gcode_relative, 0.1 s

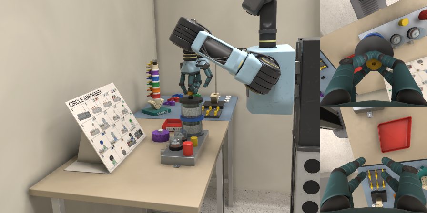R 361 -298 219, 1 1 -100, 99 -11 1, 33, tips 19 -25 131, 19 25 131, -19 25 131, -19 -25 131. L 364 -68 229, 0 -1 -100, 37 93 0, 0, tips 20 2 128, 19 -5 128, -19 -13 130, -19 15 131. Base. Camera 69 1327 506, 29 -93 -23, -96 -29 -5

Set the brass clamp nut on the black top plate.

T1 G91 G1 X0.0 Y0.0 Z0.0 A0.0 B0.0 C0.0 S33.6
T2 G91 G1 X-0.9 Y1.0 Z-0.6 A0.0 B0.2 C-11.0 S0.0
